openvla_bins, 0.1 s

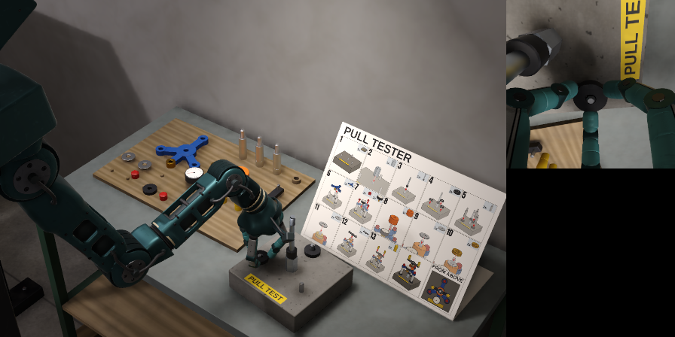R 16 192 1698, 0 78 63, -99 10 -12, 31, tips 0 -24 152, 21 12 152, -20 12 152. Base. Camera 1271, -1 -79 -61

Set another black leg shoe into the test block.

128 131 130 128 128 128 28 128 128 128 128 128 128 128 128 128 128 128 128
